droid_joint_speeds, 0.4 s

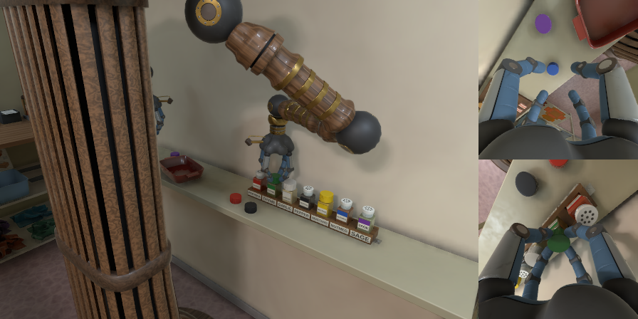R joints 57 54 -110 117 49 -90 69, 508 -151 974, 1 0 -100, 100 -5 1, 40, tips 0 -29 178, 31 0 179, 1 30 179, -29 1 178. L joints -75 -55 81 115 55 -97 100, 441 560 1035, 1 0 -100, 0 -100 0, 75, tips 0 47 179, 47 0 179, 0 -47 179, -47 0 179. Torso joints 575. Base. Camera -485 -783 1531, 71 59 -39, 64 -77 1

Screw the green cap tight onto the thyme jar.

[0.20, -0.48, 0.22, 0.00, -0.33, -0.39, 1.56, 0.87, 0.000, 0.000, 0.000, 0.000, 0.000, 0.000, 0.000, 0.000, 0.000, 0.000, 0.000, 0.000, 0.00, 0.00, 0.00, 0.00, 0.00, 0.00, 0.00, 0.62, 0.000, 0.000, 0.000, 0.000, 0.000, 0.000, 0.000, 0.000, 0.000, 0.000, 0.000, 0.000, -0.001, 0.000, 0.000, 0.000]
